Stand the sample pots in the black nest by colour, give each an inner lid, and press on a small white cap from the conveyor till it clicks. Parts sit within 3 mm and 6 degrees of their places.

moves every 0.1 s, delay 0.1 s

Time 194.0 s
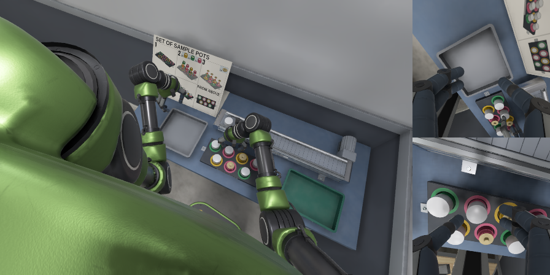C565 R532712338502600500599498487055t500464645i512536647m488536646e552650249 L463684374500600499585500553053t500535645i512466647m488465646e459656284

R564484519
R566488520
R567491519500500501500
R564493518
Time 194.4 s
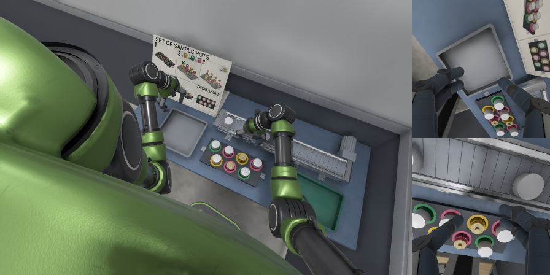C565 R552707345501600500599499487055t500464645i512536647m488536646e558647255 L463684374500600499585500553053t500535645i512466647m488465646e459656284

R553495514
R539497510
R522498505
hold
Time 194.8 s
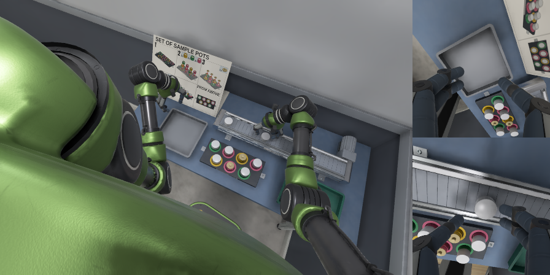C565 R569706350500600500599500487055t500464645i512536647m488536646e565642263 L463684374500600499585500553053t500535645i512466647m488465646e459656284

hold
hold
hold
hold
R500510499t500505500i500495500m500495500
